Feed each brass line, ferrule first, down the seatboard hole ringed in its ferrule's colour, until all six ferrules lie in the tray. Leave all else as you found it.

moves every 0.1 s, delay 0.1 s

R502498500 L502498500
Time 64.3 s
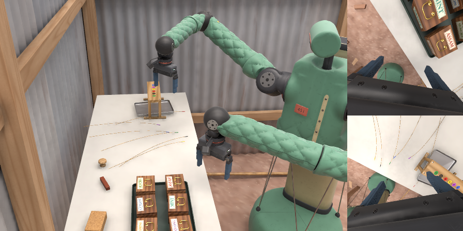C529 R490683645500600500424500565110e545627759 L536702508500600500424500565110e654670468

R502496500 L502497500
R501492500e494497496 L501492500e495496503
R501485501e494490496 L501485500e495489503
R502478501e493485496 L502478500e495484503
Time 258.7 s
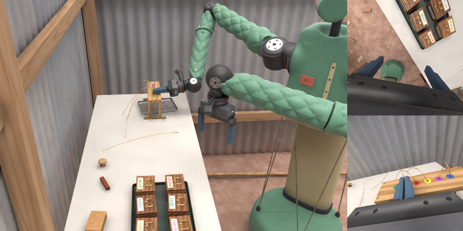C529 R472703681401514492492500600003e559618780 L536664508500600500424500565110e654632468

hold
hold
R501499500500500500510
hold
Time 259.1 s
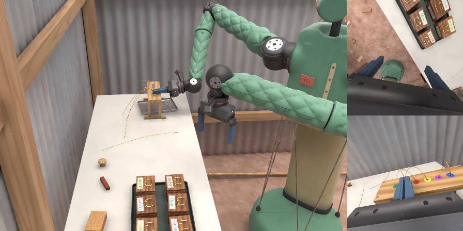C529 R472703681401514492492500600003e559618780 L536664508500600500424500565110e654632468

hold
hold
hold
R496493500
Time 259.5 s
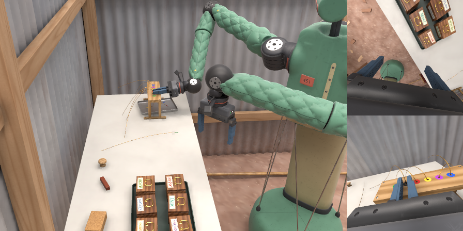C529 R472703681401514492492500600013e559618779 L536665508500600500424500565110e654632468

R487486499
R482482499
R482483499
R488487499
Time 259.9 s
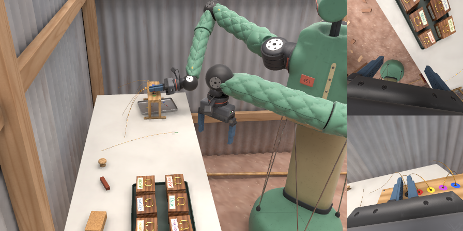C529 R465698680401514492492500600013e560617780 L536664508500600500424500565110e654632468

hold
hold
R502499500500500500497
hold
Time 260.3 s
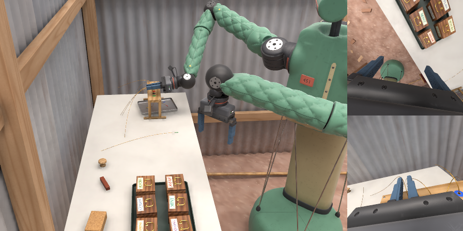C529 R464697680401514492492500600013e560617780 L536664508500600500424500565110e654632468

hold
R501498500500500501497
hold
R502498500500500500497
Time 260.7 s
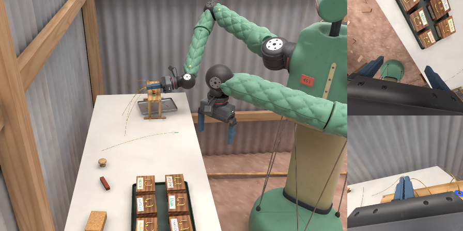C529 R464697680401513492492500600002e560617780 L536665508500600500424500565110e654632468

hold
hold
R501498501
R504502501
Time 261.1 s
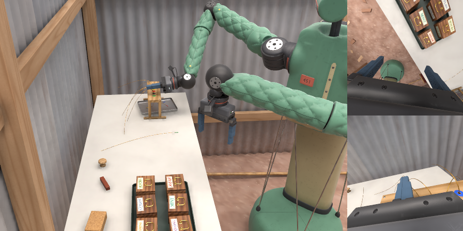C529 R464697680401514492492500600000e560617780 L536664508500600500424500565110e654632468

R509509501
R511513501
R511514501500500500512
R509510501
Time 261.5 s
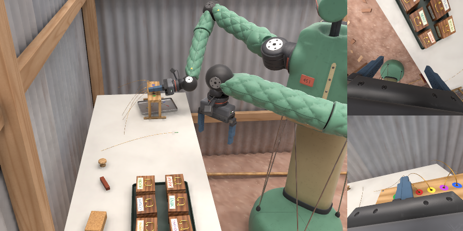C529 R468702680401514492492500600001e558618779 L536665508500600500424500565110e654632468

hold
hold
hold
hold
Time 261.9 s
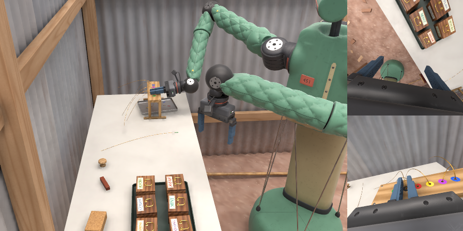C529 R468703680401514492492500600012e558618779 L536664508500600500424500565110e654632468

hold
hold
R517497501500500500504
R532497502
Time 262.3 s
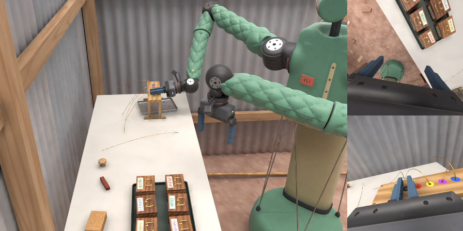C529 R471703680401514492492500600013e559618779 L536665508500600500424500565110e654632468

R538497504
R536498505
R527501502500499501500
R517505501500498501500
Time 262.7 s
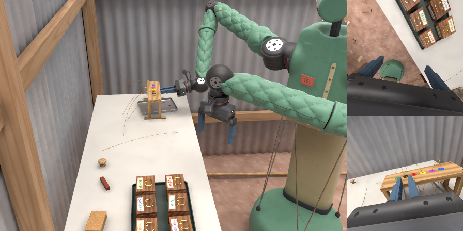C529 R485703682401514491491500600016e563615781 L536664508500600500424500565110e654632468

R510512501500499498500
R508517501501500494500 L501499500
R506516500501501492500
R503514500501502491500
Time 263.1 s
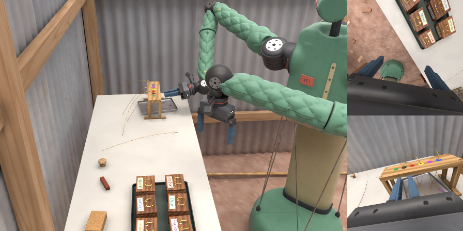C529 R488710682403521491491500600016e561615780 L536665508500600500424500565110e654632468

R498514500501501492500
R492514499501500493500
R479511498500500495500
R469505498
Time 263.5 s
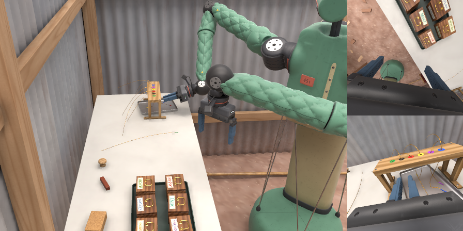C529 R483716681405530492492500600016e558616778 L536664508500600500424500565110e654632468

R469500498
R478498498
R489496499
hold
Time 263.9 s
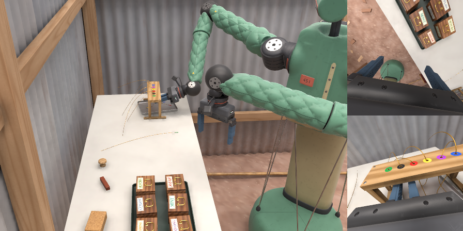C529 R473717681405531492492500600016e555618777 L536665508500600500424500565110e654632468

hold
R501498500500500500497
R501499500
hold
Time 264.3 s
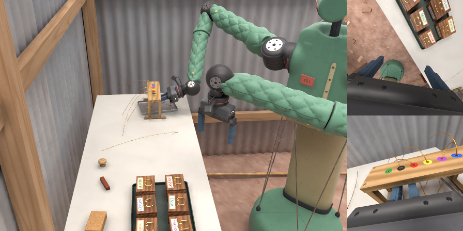C529 R473716681405531492492500600013e555618777 L536664508500600500424500565110e654632468

R501498500500500500497
hold
R502498501500500500497
hold
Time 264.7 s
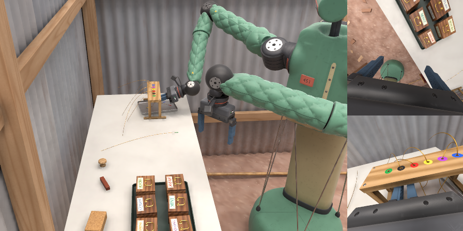C529 R473716681405531492492500600004e556618777 L536665508500600500424500565110e654632468

R501498500500500500497
R501499500
R504504501501500496500
R507510502501500491500
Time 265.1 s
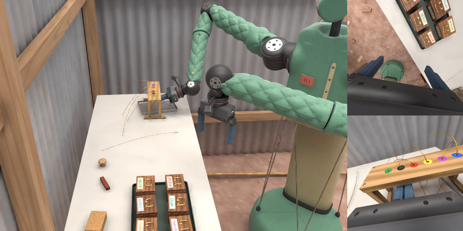C529 R473717681406533492492500600002e556618777 L536665508500600500424500565110e654632468

R510512503501500486500
R513512504501500483507
R515510504502500481500e504489500
R517509505502500480500
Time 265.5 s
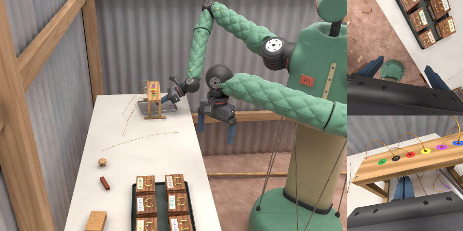C529 R478723682416555493492500600002e558613778 L536664508500600500424500565110e654632468

R518507506501500481500
R519506506501500481500
R520505508502500481500
R521504508502500481500
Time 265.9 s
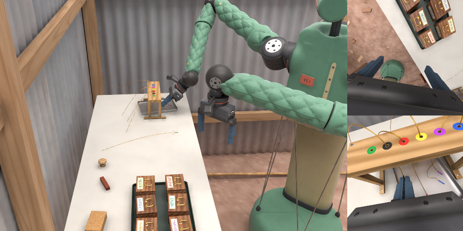C529 R485726685435576495492500600002e561603777 L536665508500600500424500565110e654632468

R521503508501500481500
R521504508501500480500
R519506506502500481500
R518507505502500483500
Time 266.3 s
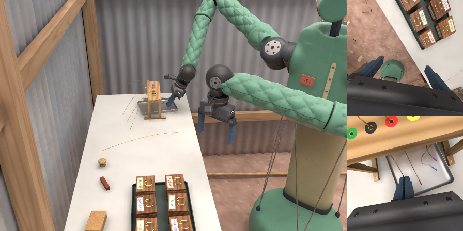C529 R493729688458591497492500600002e560591771 L536664508500600500424500565110e654632468

R514506503501500486500
R509505502500500490500
hold
R503500500
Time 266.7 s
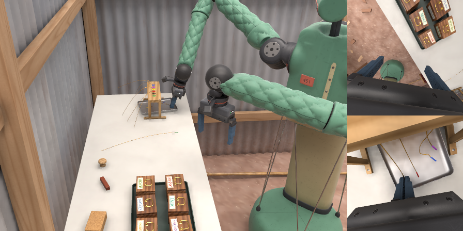C529 R497732689472596497492500600002e557587767 L536665508500600500424500565110e654632468

hold
hold
hold
hold
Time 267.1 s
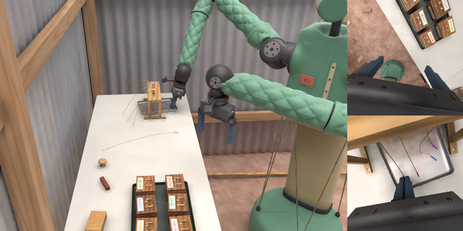C529 R497732689472596497492500600002e557587767 L536665508500600500424500565110e654632468

R501498500
R501498500501500500510
hold
R502499500500500500500
hold
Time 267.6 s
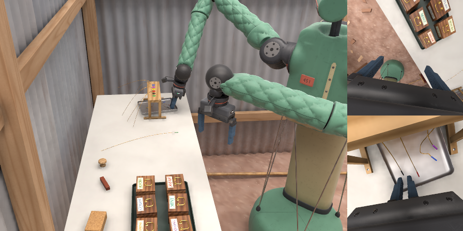C529 R497732689472596498492500600012e556588767 L536665508500600500424500565110e654632468

R501493499500502500500
R501484496500506498500
R502474490500510497500
R502468481500513496500
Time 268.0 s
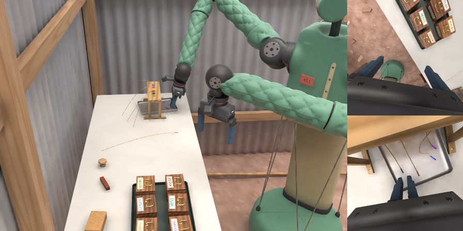C529 R497728687474597499498500600012e558585766 L536664508500600500424500565110e654632468

R501471470500514495500
R501480459499513494500
R501489453499510494500
R501495449499507495500
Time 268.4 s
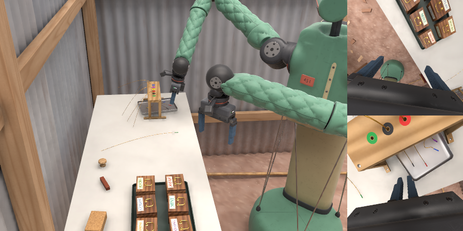C529 R498717673482598503517500599012e550592764 L536664508500600500424500565110e654632468

R502498449499503495500
R503498447499500495500
R503500448499497495500
R502504448498493495500
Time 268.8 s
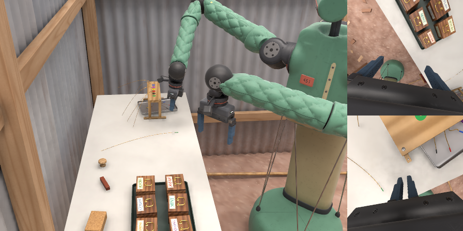C529 R498717651490599503521499598012e534611758 L536665508500600500424500565110e654632468

R502511452499489495500
R501519459499487495500
R502523468499487495500
R502519481500490497500
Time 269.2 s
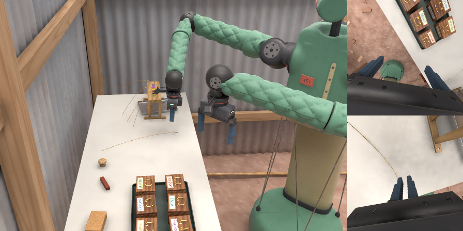C529 R498724631498600500504500600012e521634750 L536665508500600500424500565110e654632468

R502512489500493499500
hold
hold
hold
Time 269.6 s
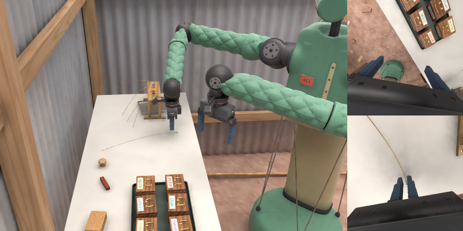C529 R498729627500600500496500600012e519640747 L536664508500600500424500565110e654632468

R501499500
hold
hold
hold
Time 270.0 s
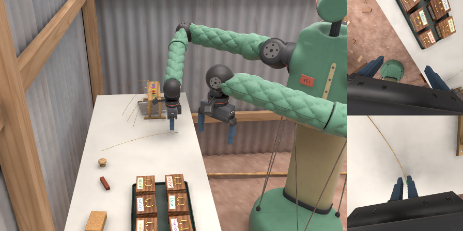C529 R498729627500600500496500600012e519640747 L536665508500600500424500565110e654632468

R501498501
hold
hold
hold
R505506500
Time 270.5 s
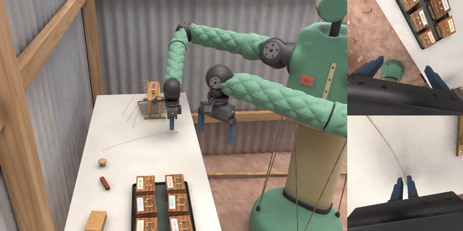C529 R498729627500600500496500600012e519640747 L536665508500600500424500565110e654632468

R508513499500501500500
R508514499
R504510500
R502504500
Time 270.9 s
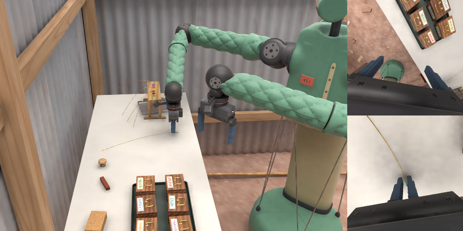C529 R500734627500600500497500600012e519642747 L536665508500600500424500565110e654632468

R502500500
R502500500500500500497
hold
hold
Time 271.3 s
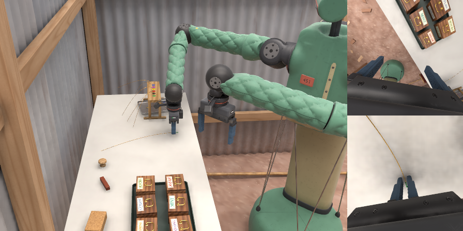C529 R500735627500600500497500600009e519642747 L536665508500600500424500565110e654632468

R502500500500500500497
hold
R502500500500500500497
hold
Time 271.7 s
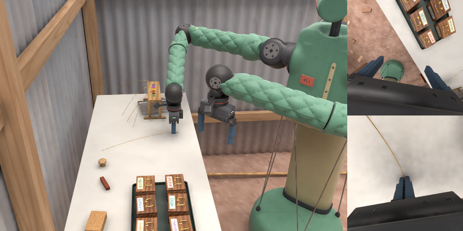C529 R500735627500600500497500600002e518642747 L536665508500600500424500565110e654632468

hold
R497489502500500504507
R491478503500499509500
R486466505499499514500
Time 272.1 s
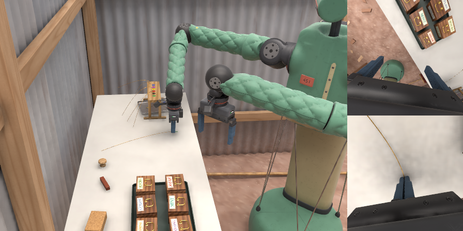C529 R498731628494600500496500600002e519639748 L536665508500600500424500565110e654632468

R482460507499500517500
R480458508499500518500
R479459509499499518500e509484508
R478460511499499518500
